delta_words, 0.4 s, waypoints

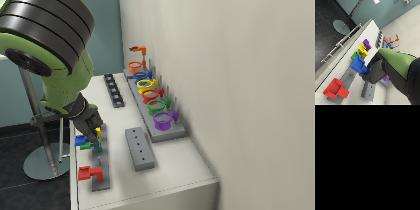R -182 494 587, 34 94 -4, -18 11 98, 6, tips 16 32 124, 16 60 125, 7 45 63, -10 42 56. Base. Camera 602, 0 54 84, 100 0 0

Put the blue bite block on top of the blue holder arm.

R away 1 tipaway 0 close 6t501512497i502489496m500500500r500500500 B500500586
